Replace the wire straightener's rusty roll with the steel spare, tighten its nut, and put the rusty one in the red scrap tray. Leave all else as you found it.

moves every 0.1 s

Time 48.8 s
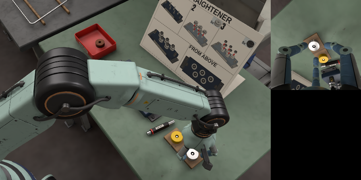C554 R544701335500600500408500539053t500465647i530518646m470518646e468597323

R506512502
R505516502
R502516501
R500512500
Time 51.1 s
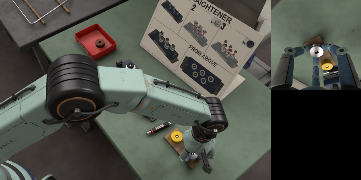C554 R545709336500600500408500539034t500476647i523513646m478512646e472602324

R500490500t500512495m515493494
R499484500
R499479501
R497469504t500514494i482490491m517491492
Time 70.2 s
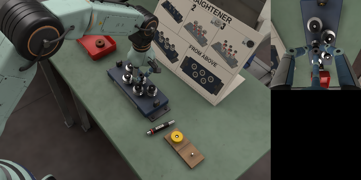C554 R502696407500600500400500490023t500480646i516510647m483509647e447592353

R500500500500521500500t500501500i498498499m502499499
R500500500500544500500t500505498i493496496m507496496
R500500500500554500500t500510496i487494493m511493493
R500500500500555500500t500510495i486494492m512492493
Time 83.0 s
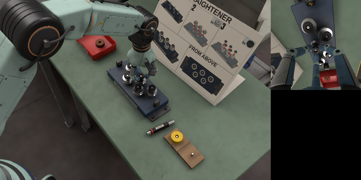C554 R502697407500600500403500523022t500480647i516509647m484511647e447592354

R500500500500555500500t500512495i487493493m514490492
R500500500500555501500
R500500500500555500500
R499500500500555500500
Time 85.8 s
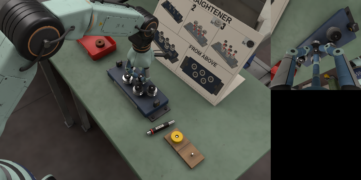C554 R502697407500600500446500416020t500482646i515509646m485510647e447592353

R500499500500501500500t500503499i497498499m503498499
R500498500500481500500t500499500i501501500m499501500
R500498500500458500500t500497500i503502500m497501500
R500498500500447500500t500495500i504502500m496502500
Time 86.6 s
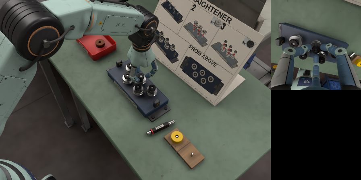C554 R502696407500600500552500415031t500476647i520512647m480513647e447592353

R500500500500444500500
R500500500500445500500
R500500500500445500500
R500500500500445500500
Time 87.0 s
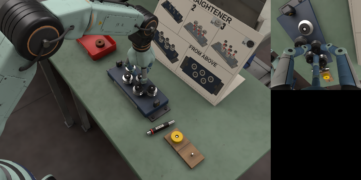C554 R502696407500600500598500481032t500476647i520512647m479513647e447592353

R500500500500444500500
R500500500500444500500
R500500500500444501500
R500500500500444501500
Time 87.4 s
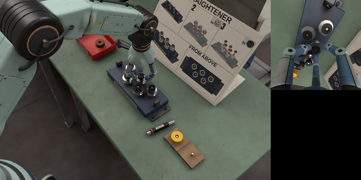C554 R502696407500600500580500560032t500476647i520512647m479513647e447592353

R500501500500444500500
R500500500500444500500
R500500500500444500500
R500500500500445500500
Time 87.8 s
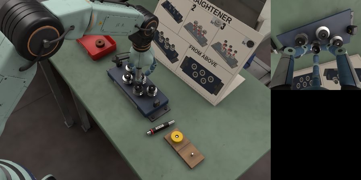C554 R502696407500600500518500598032t500476647i520512647m479513647e447592353

R500500500500445500500
R500500500500444500500
R500500500500444500500
R500500500500445500500
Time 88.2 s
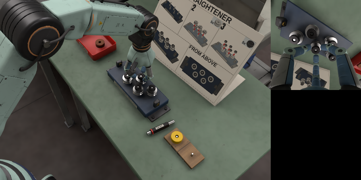C554 R502696407500600500431500573032t500476647i520512647m479513647e447592353

R500500500500445500500t500505500i496497500m505497500
R500501500500444500500
R500502500501448500500t500505500i495497500m505497500
R500501500501468500500t500505500i495498500m505497500
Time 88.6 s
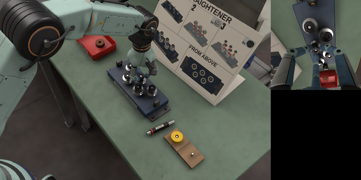C554 R502697407500600500400500500023t500480647i517510647m483510647e447592354

R499500500500492500500t500504498i495498498m505497498
R499500500500521500500t500510495i489493494m512493493
R499501500500544500500t500515492i483489489m519490488
R500500500500553500500t500516492i482491489m518489488
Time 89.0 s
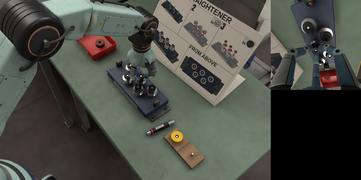C554 R502697407500600500403500523019t500482646i516507646m486509646e447592353

R500499500500555500500
R500499500500555500500i482493490m516488490
R500499500500555500500
R500499500500556500500i482494490
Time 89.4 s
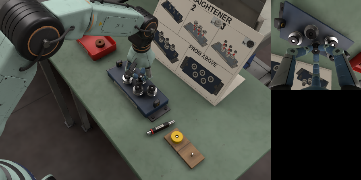C554 R502697407500600500442500582019t500482646i516507646m486510646e447592353

R500499500500555500500
R500500500500555501500
R500500500500555501500
R500499500500556500500
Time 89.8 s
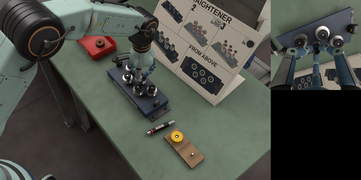C554 R502697407500600500532500595019t500482646i516507646m486509646e447592354

R499500500500555500500
R499500500500555500500
R500499500500556500500
R500500500500554500500
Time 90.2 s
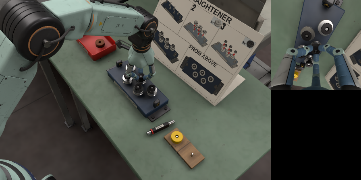C554 R502697407500600500587500550019t500483646i515508646m485510646e447592354

R500500500500555500500t500514493i482493490m517487489
R500500500500555500500
R500500500500556500500
R499500500500556500500
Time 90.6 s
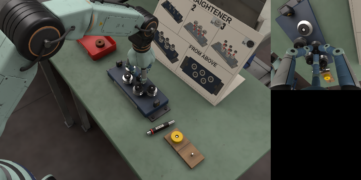C554 R503697407500600500595500470019t500482646i515508646m485509646e447592354

R499500500500555500500
R499500500500555500500
R499500500500553500500
R499500500500546500500
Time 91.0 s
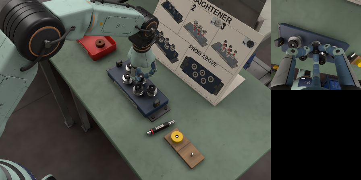C554 R503697407500600500533500406019t500483646i516508646m485509646e447592354

R499500500500537500500
R499500500500533500500
R499500500500530500500
R499500500500519500500i481494490m516486489
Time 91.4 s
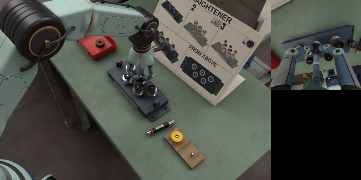C554 R503697407500600500487500401019t500482646i516508646m485509646e447592354

hold
R499500500500501500500
hold
R499500500500503500500
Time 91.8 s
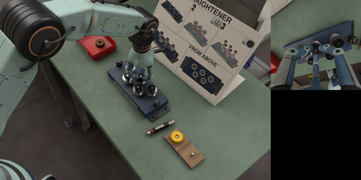C554 R503697407500600500476500403019t500482646i515508646m485509646e447592354

R499500500500519500500
R499499500500533500500
R499499500500525500500
hold
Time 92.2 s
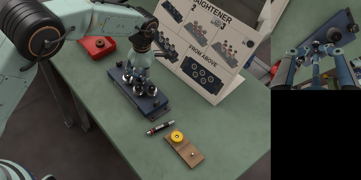C554 R503697407500600500447500415019t500482646i515508646m485509646e447592354

hold
hold
R499500500500503500500t500507497i490497496m508493495
R499500500500501500500t500499500i499500500m501500500
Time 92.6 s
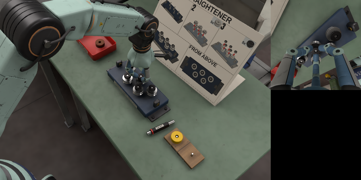C554 R503697407500600500443500418019t500482646i516508646m485509646e447592354

R499499500500480500500t500498500i502501500m498501500
R499498500500457500500t500496500i503502500m496502500
R500498500500447500500
R500498500500445500500t500504500i500501500m504497500
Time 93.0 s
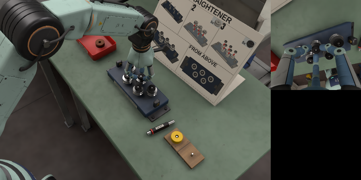C554 R502697407500600500490500400027t500478646i519510646m482511646e447592353

R500500500500444500500t500504500i500501500m504498500
R500501500500447500500t500504500m504497500
R500501500500467500500t500502499i496498499m503498498
R501500500500492500500t500507496i489494495m511495494
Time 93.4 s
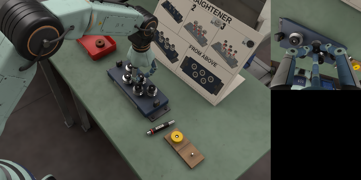C554 R502697407500600500554500416023t500482647i518511646m484508647e447592354

R501501500500517500500t500512494i484490491m517493490
R501501500500536500500t500509496i488493494m514495493
R501500500500545500500t500509496i487493494m515494493
R501500500500546500500t500511495i484493492m515492492
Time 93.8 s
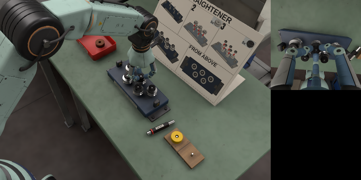C554 R502697407500600500517500402019t500483645i518508646m486508645e447592354

R501501500500546499500t500512494i481493490m516491490
R502501500500544499500i480494490m515490491
R502501499500528500500i479495490m514489491
Ri478497490m512487491
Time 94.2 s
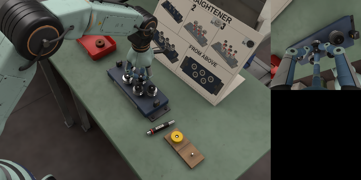C554 R502697407500600500462500408019t500483645i519505645m488511645e447592354

hold
R500501499500501500500i480500491m513485490
Rt500509496i487496494m511490493
Rt500503499i495500498m504496498
Rt500499500i501501500m499501500
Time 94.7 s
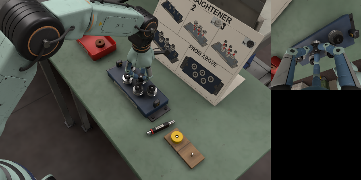C554 R502697407500600500460500408019t500482646i518504645m487511645e447592354

Rt500497500i502502500m497502500
Ri502502500
hold
R500498500t500496500i504503500m495502500
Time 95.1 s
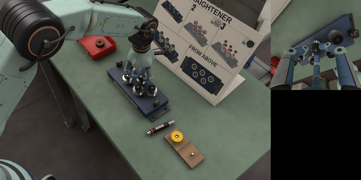C554 R502697406500600500460500408026t500479646i521506645m484513645e447592354

R500490500t500495501i503505501m494501501
R500479500t500493501i504507501m492502501
R497466498t500483501i513511501m484507501
R493457493t500483500i514511501m484508501
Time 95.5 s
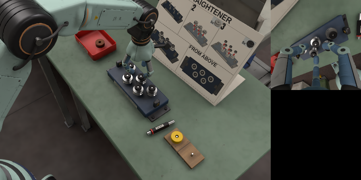C554 R502686406500600500460500408050t500466647i529515646m472517647e445589351

R482459483t500487500
R472467474
R467477469
R466485468
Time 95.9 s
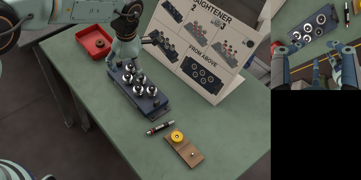C554 R490673395501600501460501408069t500457647i537521647m464522647e434575341

R472492473
R480495481
R490498490
R496499497
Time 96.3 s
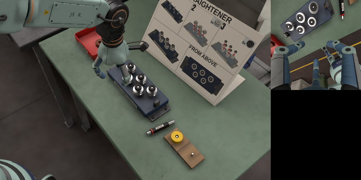C554 R482671387500600501460501408069t500457647i537521647m464522647e426569334

hold
hold
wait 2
R501501500
hold
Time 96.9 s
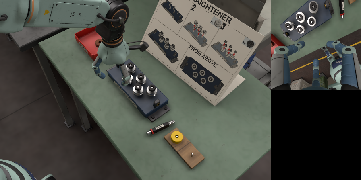C554 R482671388500600500460500408069t500457647i537521647m464522647e426569334

hold
hold
hold
hold
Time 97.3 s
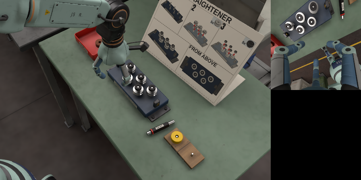C554 R483671388500600500460500408069t500457647i537521647m464522647e426569334

hold
hold
hold
hold
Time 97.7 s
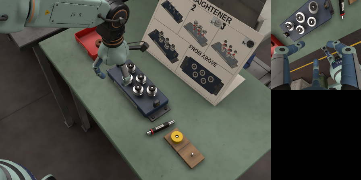C554 R483671388500600500460500408069t500457647i537521647m464522647e426569334

done
